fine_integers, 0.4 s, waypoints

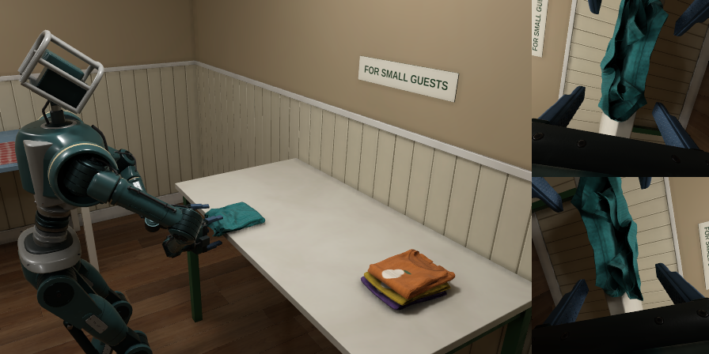R 517 -59 7, 97 24 -7, 7 0 100, 98. L 514 57 6, 97 -24 -7, -7 0 -100, 98. Base. Camera -120 -1502 874, 47 80 -38, 86 -51 0
51707,-5901,660,11480,14339,13617,9780,51438,5709,632,-11384,14385,-13570,9787,0,0,0

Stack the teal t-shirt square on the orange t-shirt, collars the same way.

52133,-5953,717,11490,14338,13605,9780,51848,5761,642,-11350,14419,-13504,9787,3,0,0
